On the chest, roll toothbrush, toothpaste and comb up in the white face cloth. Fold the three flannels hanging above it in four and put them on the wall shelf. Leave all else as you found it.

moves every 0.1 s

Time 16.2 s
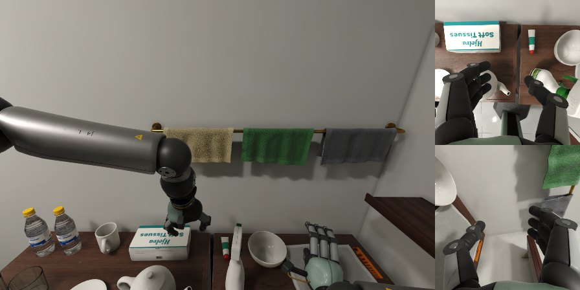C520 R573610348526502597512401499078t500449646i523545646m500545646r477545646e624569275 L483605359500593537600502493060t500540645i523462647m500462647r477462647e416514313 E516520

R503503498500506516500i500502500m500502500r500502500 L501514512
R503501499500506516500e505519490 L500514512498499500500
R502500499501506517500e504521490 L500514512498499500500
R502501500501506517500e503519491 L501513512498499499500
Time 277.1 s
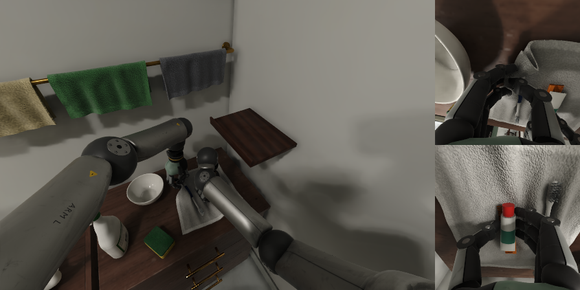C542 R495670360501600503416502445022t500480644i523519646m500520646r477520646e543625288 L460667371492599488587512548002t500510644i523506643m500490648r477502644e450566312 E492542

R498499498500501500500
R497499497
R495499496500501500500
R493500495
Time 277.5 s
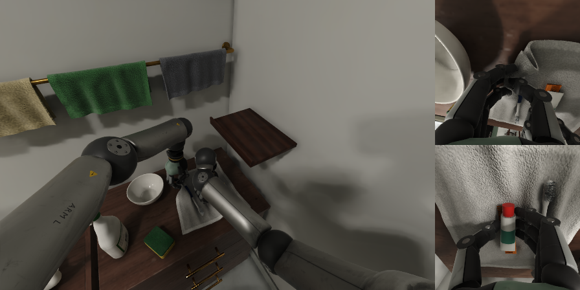C542 R493670359501600503415502447022t500480644i523519646m500520646r477520646e542625288 L460667371492599488587512548002t500510644i523506643m500490648r477502644e450566312 E492542

R492499495500501500500
R492499494500502500500
R492499494
R493500495500501500500
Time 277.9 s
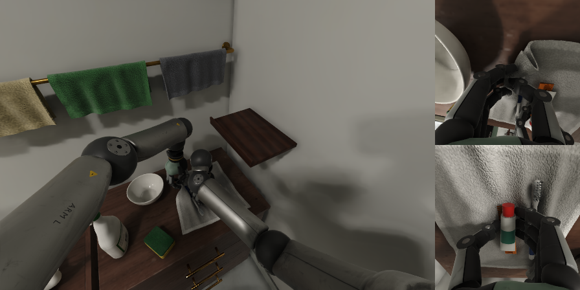C542 R490670357501600503414502448022t500480644i523519646m500520646r477520646e541625288 L460667371492599488587512548002t500510644i523506643m500490648r477502644e450566312 E492542

R493499495500502501500
R493499495
R494500496500501500500
R496499497
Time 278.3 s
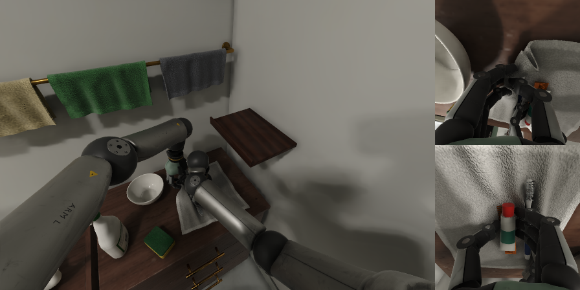C542 R487670356501600503413502450022t500480644i523519646m500519646r477520646e539625287 L460667371492599488587512548002t500510644i523506643m500490648r477502644e450566312 E492542

Rr500499500
hold
hold
R501500499500498500500
R501500499500496500500
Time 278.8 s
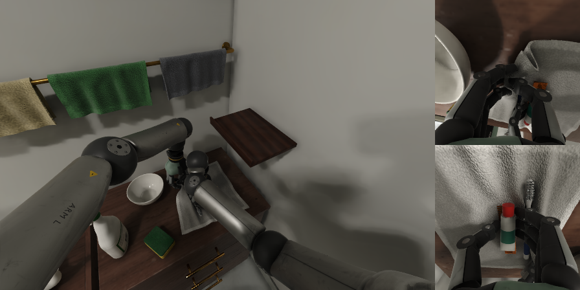C542 R487670355501600503414502449022t500480644i523519646m500519646r477520646e539625287 L460667371492599488587512548002t500510644i523506643m500490648r477502644e450566312 E492542

R501500499500496500500
R502500500500496500500
hold
hold
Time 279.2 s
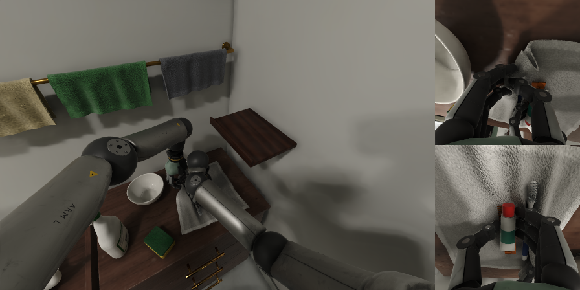C542 R487670356501600502417502445022t500480644i523519646m500520646r477520646e539625287 L460667371492599488587512548002t500510644i523506643m500490648r477502644e450566312 E492542

hold
Rt500501500
Rt500497500i500503500m500502500r500502500
Rt500494500i500506500m500505500r500505500
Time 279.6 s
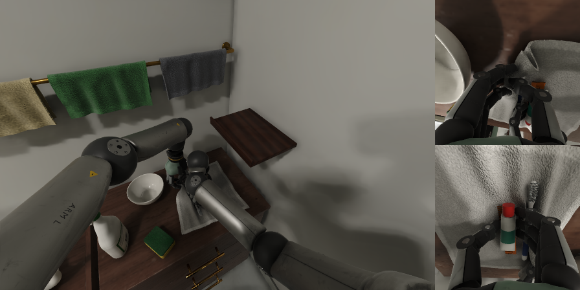C542 R487670356501600502417502445024t500479644i523521646m500521646r477521646e539625287 L460667371492599488587512548002t500510644i523506643m500490648r477502644e450566312 E492542

Rt500493501i500506501m500506501r500506501
Rt500494501m500506501r500506501
hold
Ri500502500m500503500r500504500
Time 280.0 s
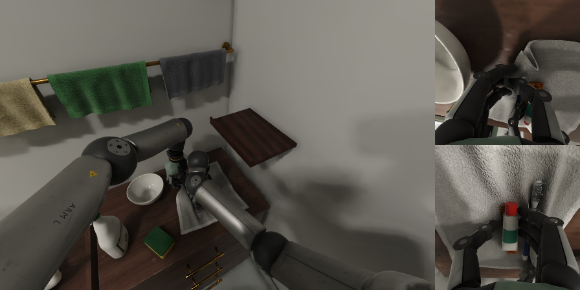C542 R487671356501600502417502445034t500473645i523525647m500525647r477525647e539625287 L460667371492599488587512548002t500510644i523506643m500490648r477502644e450566312 E492542

Ri500502500
Ri500502500m500502500
Ri500502500
R500496499
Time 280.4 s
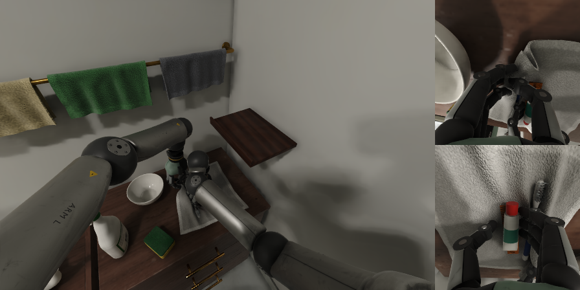C542 R487670356501600502417502445037t500473645i523526647m500527647r477527646e539625287 L460667371492599488587512548002t500510644i523506643m500490648r477502644e450566312 E492542

R500492498500500501500r500501500
R500487498m500499500r500499500
R501482498501500502500i500499500m500499500
R501481495502500503500
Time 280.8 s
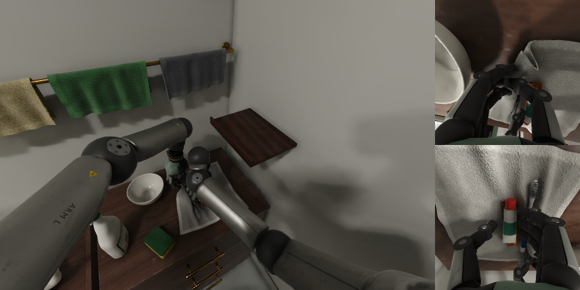C542 R487664355498600504417500445036t500472645i523527647m500527647r477527646e541625288 L460667371492599488587512548002t500510644i523506643m500490648r477502644e450566312 E492542

R500485488502501503500
R498488482502502503500e511504498
R497492479502502502500e510504498
R495495478501502502500e508504496
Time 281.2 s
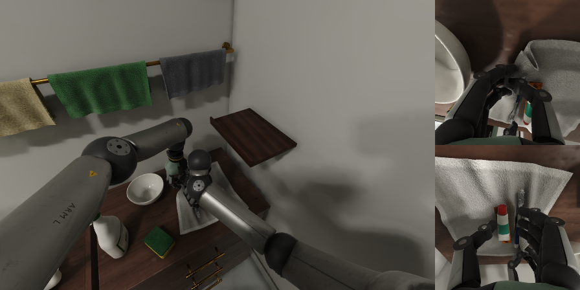C542 R486660347494600507415499447036t500472645i523526647m500526647r477527646e547627287 L460667371492599488587512548002t500510644i523506643m500490648r477502644e450566312 E492542

R494498478500502502500
R493500480499502501500
R492501480499502500500
R491502480500502500500
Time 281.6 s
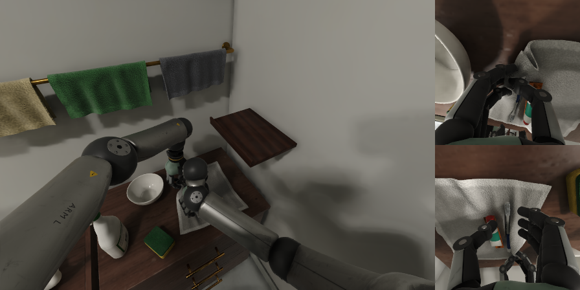C542 R483660339493600506414497450036t500472645i523526647m500526647r477527646e549629285 L460667371492599488587512548002t500510644i523506643m500490648r477502644e450566312 E492542

R490504481500502501500
R491505484499502501500
R493504488
R496502493500501500500
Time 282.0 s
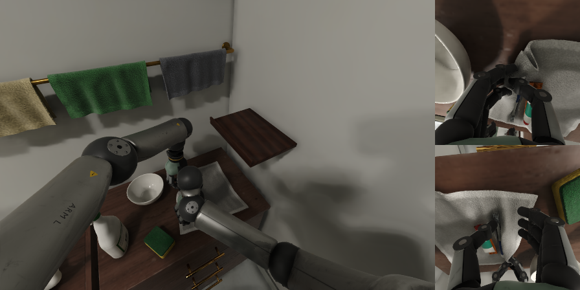C542 R479663333493600506413496452036t500472645i523526647m500526647r477527646e549630282 L460667371492599488587512548002t500510644i523506643m500490648r477502644e450566312 E492542

hold
R500500499
hold
hold
R499499498500502500500t500501500m500499500
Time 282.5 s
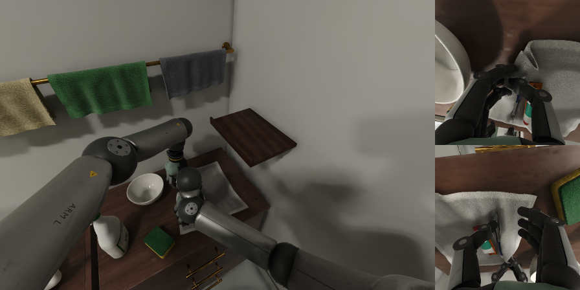C542 R479663332493600506412496452036t500472645i523526647m500526647r477527646e548630282 L460667371492599488587512548002t500510644i523506643m500490648r477502644e450566312 E492542

R496500498500505499500t500505499i500498500m500497500r500498500
R493501497500507499500t500501500i500499500m500499500r500499500
R492503497500508499500t500503499i500498500m500498500r500498500
R492505497500508498500t500499500i500499500m500499500r500499500
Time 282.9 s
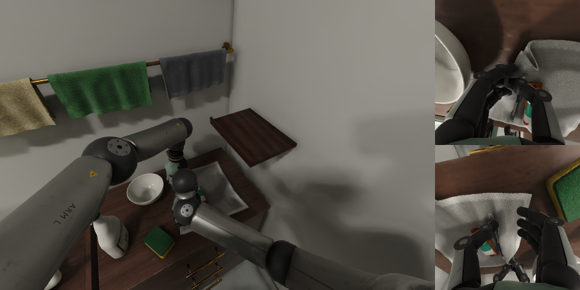C542 R476664332495600506408498461032t500475645i523525647m500525647r477525646e546629283 L460667371492599488587512548002t500510644i523506643m500490648r477502644e450566312 E492542

R492506497500508499500m500499500
R494508497500506500500m500501500
R496510497500504500500m500501500
R497510497
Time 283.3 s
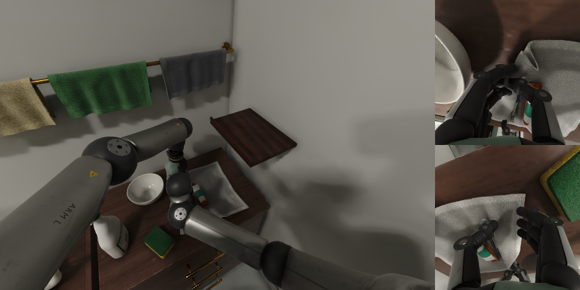C542 R474668331497600507405499470033t500474645i523524647m500524647r477525646e543629282 L460667371492599488587512548002t500510644i523506643m500490648r477502644e450566312 E492542

R498508497500501500500
R499507498
R500505499
R500502499
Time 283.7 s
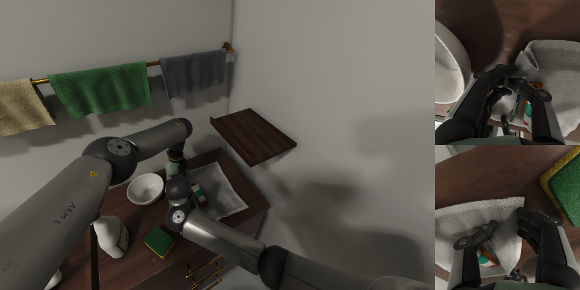C542 R473671331497600506404499471033t500474645i523523646m500525647r477525646e542630280 L460667371492599488587512548002t500510644i523506643m500490648r477502644e450566312 E492542

hold
Ri500502500
Ri500502501
Rt500501500i500500501m500498500r500499500
Rt500504500i500497501m500495500r500495500
hold
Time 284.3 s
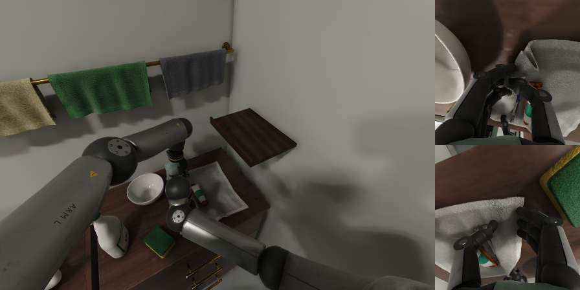C542 R472671331497600506404499471030t500475645i523523646m500523647r477523646e542630280 L460667371492599488587512548002t500510644i523506643m500490648r477502644e450566312 E492542

Rt500504500i500496500m500495500r500495500
Rt500504500i500495500m500495500r500495500
Rt500504500m500495500r500495500
Rt500504500i500496500m500495500r500495500
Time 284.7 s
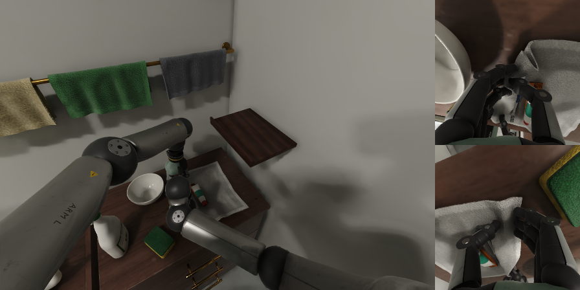C542 R472671331497600506404499471020t500479645i523519646m500517647r477517646e542630280 L460667371492599488587512548002t500510644i523506643m500490648r477502644e450566312 E492542

Rt500504500i500496500m500495500r500495500
Rt500504500m500495500r500495500
Rt500504500i500497501m500495500r500495500
Rt500504500i500497501m500495500r500495500
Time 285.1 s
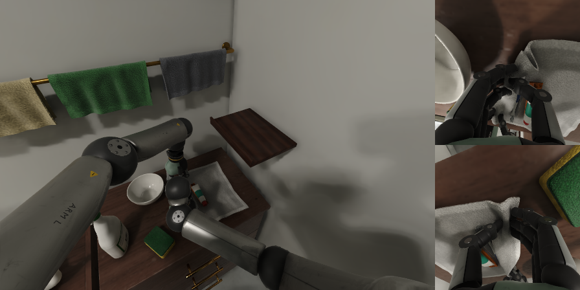C542 R472671331497600506404499471011t500483645i523515646m500512647r477512647e542630280 L460667371492599488587512548002t500510644i523506643m500490648r477502644e450566312 E492542

Rt500504500i500496501m500495500r500495500
Rt500504500i500496500m500494500r500495500
Rt500505500i500495500m500494499r500495500
Rt500505500i500496500m500493499r500495500
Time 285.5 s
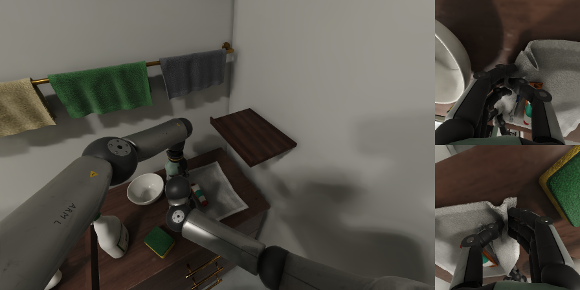C542 R472671331497600506404499471005t500486645i523511646m500508647r477506647e542630280 L460667371492599488587512548002t500510644i523506643m500490648r477502644e450566312 E492542

Rt500506500i500496501m500493499r500494500
Rt500501500i500496501m500498499
Rt500501499i500495500
Ri500494500
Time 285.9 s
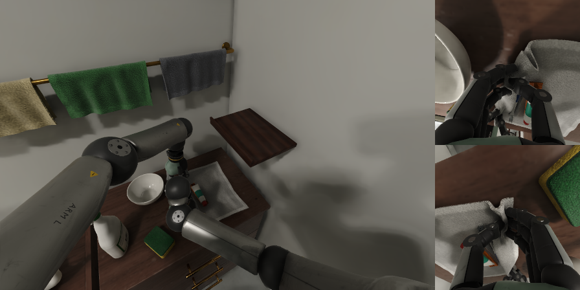C542 R472671331497600507404499471004t500486646i523506647m500508648r477501647e542630280 L460667371492599488587512548002t500510644i523506643m500490648r477502644e450566312 E492542

Ri500495500
Rt500506498i500499499m500496498r500498499
Rt500511495i500498498m500493497r500495497
Rt500516493i500496497m500490496r500492496
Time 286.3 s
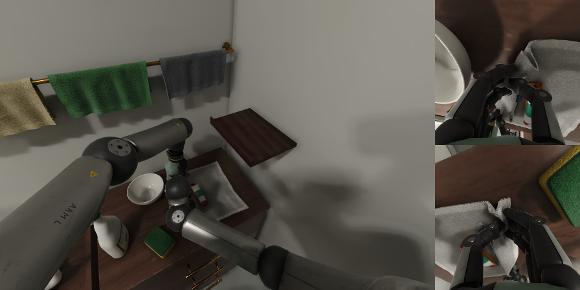C542 R472671331497600507404499471003t500487645i523502646m500508647r477500646e542630280 L460667371492599488587512548002t500510644i523506643m500490648r477502644e450566312 E492542

Rt500517493i500495498
Ri500496498
Rt500515493m500489496
hold
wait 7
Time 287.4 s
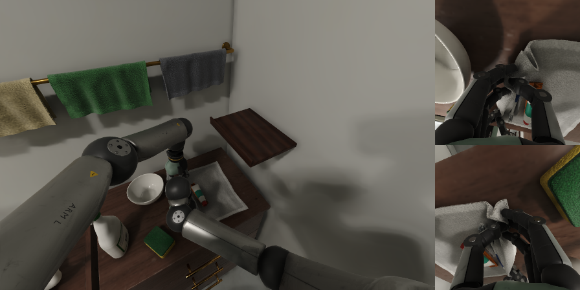C542 R472671331497600507404499471002t500489645i523499644m500509647r477495644e542630280 L460667371492599488587512548002t500510644i523506643m500490648r477502644e450566312 E492542

R502498498 L500498497
R504495498500499501500e504499504 L500496497502501501500
R507491498501497502500 L501494497503501502500
R509488499501496502500 L502492498503500501500
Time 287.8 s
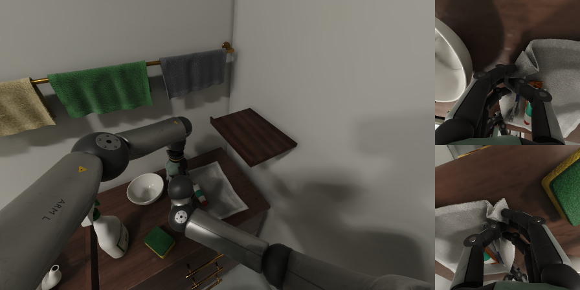C542 R474669330495600507405498469002t500489645i523499644m500509648r477495644e544630281 L460666371491599491587513547002t500510644i523506643m500490648r477502644e446564312 E492542

R511487499501496502500 L504491499503500501500
R512487499501496502500 L505491500503500501500
R512488500501495502500 L507491501503500501500
R513490500500495502500 L507493501502500500500
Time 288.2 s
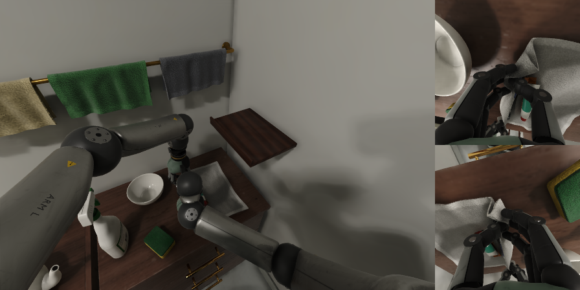C542 R479663331491599508408495461002t500489645i523498643m500509648r477495644e550631282 L462662372489599495587512548002t500510644i523506643m500490648r477502644e443560313 E492542

R514492501500496502500e508505492 L508496502503500499500
R515494502501496501500e508505490 L509498502503501499500
R515496502501496501500e508505492 L509498502503501499500
R515498503500496502500e507504492 L509499503503500499500
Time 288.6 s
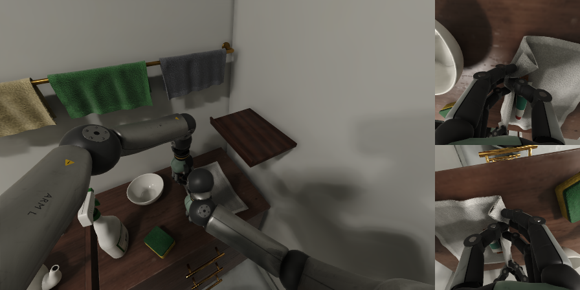C542 R485661332488599508410493456002t500489645i523498643m500509648r477495644e555633279 L466662373491600499588509547002t500510644i523506643m500490647r477502644e443559313 E492542

R516499504500497503500e506504492 L508500504503500498500
R515500504500497502500 L508500503503500497500
R514501505500498502500 L507502502
R513503505 L505502502502500498500
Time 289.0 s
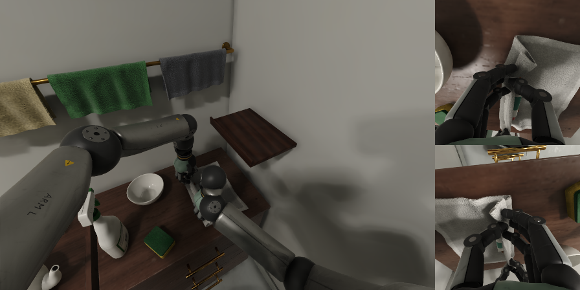C542 R492662335483598507413489452002t500490645i523498643m500509648r477495644e557634275 L470663375494600502588504548002t500510644i523506643m500490647r477502644e443560313 E492542

R510504503499500501500 L504502502
R507503502 L501502501501499498500
R503502500
R501501499
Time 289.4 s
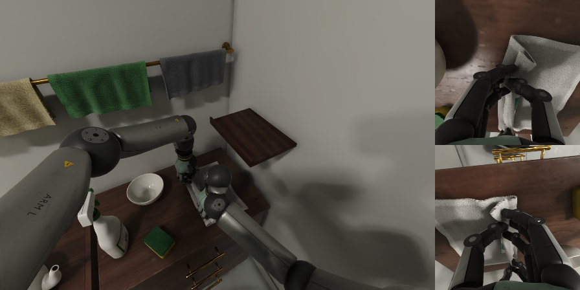C542 R494663336483598506413488452002t500490645i523498643m500509648r477496644e557635273 L471664376496600504588502548002t500510644i523506643m500490647r477502644e443561313 E492542

L499499499
hold
hold
hold
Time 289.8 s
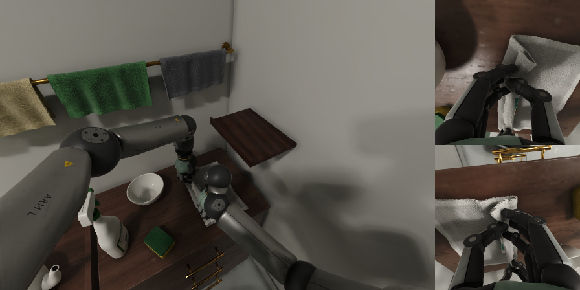C542 R494663336483598506413488452002t500490645i523498643m500509648r477496644e557635273 L471664376496600504588501548002t500510644i523506643m500490647r477502644e443561313 E492542

hold
L500499499i500501500m500511496r500501500
R502500499t500506496i500506502m500496497r500506501 L501500500t500495497i500493502m500504498r500494502
R503501500t500492499i500519503m500509499r500520502 L502500501501500500500t500509500i500483502m500491499r500482503
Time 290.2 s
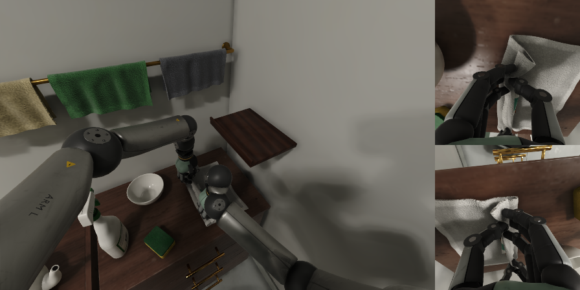C542 R495663336483598506413488452003t500489644i523501644m500510647r477499645e557635273 L472664377496600504588501548003t500511644i523503644m500490647r477498645e443561313 E492542

R504501501501500499500t500482500i500527503m500516499r500524501 L503500501t500518501i500473502m500484499r500473502
R504500502t500480501m500518500r500526501 L504500501500500499500t500520501i500477501m500482499r500477501
R505499502501500499500t500486501i500514501m500512500 L505500500t500514501i500480501m500488500r500485500
R505499502i500507500 L505499501501500499500t500507500
